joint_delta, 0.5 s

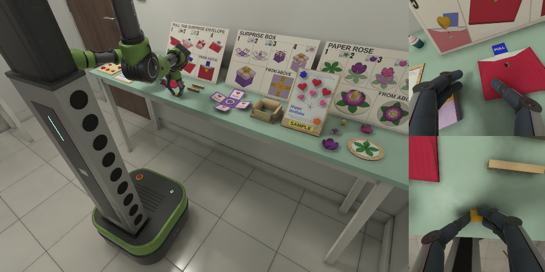R joints -11 -6 88 38 -79 90, 408 -96 817, 1 -4 -100, 8 -100 4, 15, tips 0 -20 145, 12 9 147, -12 16 146. L joints -14 -10 85 39 -49 42, 510 83 832, 74 -1 -68, -32 -89 -33, 50, tips 0 34 146, 12 -33 147, -12 -33 146. Torso joints 762. Base. Camera -461 -794 1446, 64 40 -65, 48 -87 -7

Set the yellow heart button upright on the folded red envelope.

R500502506499492504499t500501500i500499500m500499500 L499501497497501502502t500502501i500500500m500500500 B500500500
